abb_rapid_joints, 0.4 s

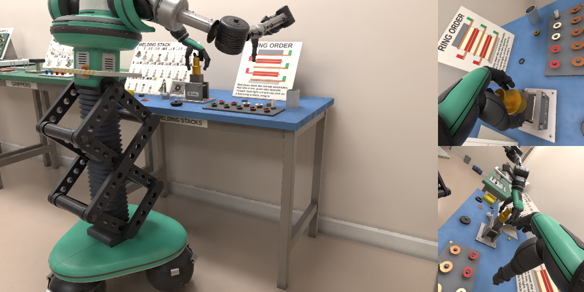R joints 42 61 -19 82 126 -95 -77, 463 -310 980, 0 43 -90, 0 90 43, 96, tips 15 -12 123, 21 106 124, 4 106 125, -13 107 122, -28 104 102. L joints 103 30 -104 108 66 -47 43, 471 -51 908, 0 -1 -100, -68 73 0, 56, tips 15 -11 124, 23 -82 126, 6 -82 125, -10 -40 66, -22 -39 60. Torso joints 239. Base. Camera -792 -1145 1049, 76 58 -30, 61 -79 -1
T_ROB_R: MoveAbsJ [41.9,60.8,-19.2,81.5,125.6,-95.0,-77.2], vmax, fine, tool0;
T_ROB_R: g_MoveTo 96.0;
T_ROB_R: Set_thumb [15.0,-12.1,123.1];
T_ROB_R: Set_index [21.1,105.7,124.2];
T_ROB_R: Set_middle [4.0,106.3,125.3];
T_ROB_R: Set_ring [-12.5,106.7,121.6];
T_ROB_R: Set_little [-28.1,104.4,102.2];
T_ROB_L: MoveAbsJ [102.5,30.2,-104.2,108.4,66.1,-47.1,42.8], vmax, fine, tool0;
T_ROB_L: g_MoveTo 56.3;
T_ROB_L: Set_thumb [15.4,-11.1,124.0];
T_ROB_L: Set_index [23.4,-82.4,125.6];
T_ROB_L: Set_middle [6.0,-82.4,125.0];
T_ROB_L: Set_ring [-10.2,-40.1,65.9];
T_ROB_L: Set_little [-21.7,-39.2,59.6];
Set_torso [238.9];
Set_base [0.0,0.0,0.0];

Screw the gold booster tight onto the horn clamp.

T_ROB_R: MoveAbsJ [42.2,60.9,-19.4,81.5,125.7,-94.9,-77.2], vmax, fine, tool0;
T_ROB_R: Set_thumb [14.9,-12.0,123.1];
T_ROB_R: Set_index [21.1,105.6,124.2];
T_ROB_R: Set_middle [3.9,106.3,125.3];
T_ROB_R: Set_ring [-12.6,106.7,121.6];
T_ROB_L: MoveAbsJ [100.7,18.2,-101.6,107.6,52.4,-81.0,97.1], vmax, fine, tool0;
T_ROB_L: Set_thumb [15.3,-11.2,124.0];
T_ROB_L: Set_index [24.3,-82.8,124.8];
T_ROB_L: Set_ring [-10.3,-40.1,66.0];
T_ROB_L: Set_little [-21.5,-39.2,59.7];
